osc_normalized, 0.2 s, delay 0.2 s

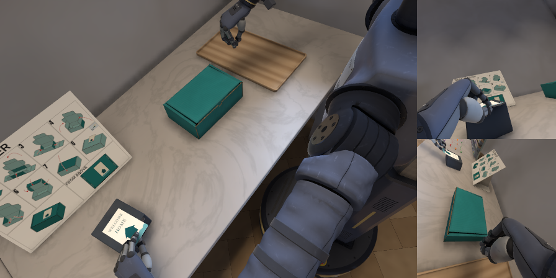R 503 -176 186, 0 0 -100, 67 74 0, 0, tips 14 40 124, 22 49 125, 4 49 125, -12 51 122, -27 53 110. L 446 518 81, 65 -62 -44, -58 -3 -81, 0, tips 14 -42 124, 17 -52 125, 6 -45 63, -10 -42 56, -22 -42 51. Base. Camera 115 508 811, 36 -40 -84, -86 -50 -13

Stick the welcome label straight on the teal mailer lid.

[0.000, 0.000, 0.000, 0.000, 0.000, 0.000, 1.00, 0.000, 0.000, 0.000, 0.000, 0.000, 0.000, 0.000, 0.000, 0.000, 0.000, 0.000, 0.000, 0.000, 0.000, 0.000, 0.000, 0.000, 0.000, 0.000, 0.000, 0.000, 1.00, 0.000, 0.000, 0.000, 0.000, 0.000, 0.000, 0.000, 0.000, 0.000, 0.000, 0.000, 0.000, 0.000, 0.000, 0.000, 0.000, 0.000, 0.000]
